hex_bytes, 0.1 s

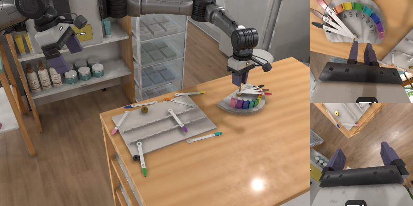R -242 432 725, 34 94 -2, -14 3 -99, 94. L 325 666 944, 6 100 -6, -82 2 -57, 20. Base. Camera 768, 0 64 77, 100 0 0

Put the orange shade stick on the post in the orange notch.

8008008008008008000007E08A27FC870871A1FC9E800800800
